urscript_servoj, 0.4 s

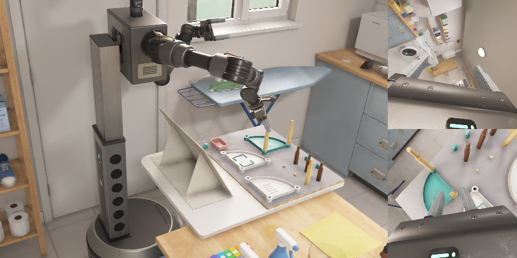R joints 97 67 -121 112 -54 -35 -22, 509 -502 1058, 44 -24 -86, -48 -88 -1, 40. L joints 27 -5 -25 133 -23 -54 -93, 521 -29 1398, 76 -62 20, -46 -29 84, 110. Torso joints 923. Base. Camera -623 -1908 2010, 41 77 -48, 89 -44 4
servoj([1.6914, 1.1675, -2.1193, 1.9547, -0.9474, -0.6101, -0.3880]) # right
rq_move(163) # right
servoj([0.4753, -0.0927, -0.4327, 2.3179, -0.3933, -0.9405, -1.6179]) # left
rq_move(0) # left
set_torso([0.923])
set_base([0.000, 0.000, 0.0000])

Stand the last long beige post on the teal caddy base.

servoj([1.7875, 1.2664, -2.0635, 1.8831, -1.0523, -0.5059, -0.4603]) # right
rq_move(154) # right
servoj([0.4744, -0.0960, -0.4336, 2.3163, -0.3920, -0.9423, -1.6231]) # left
set_base([0.000, 0.000, -0.0002])
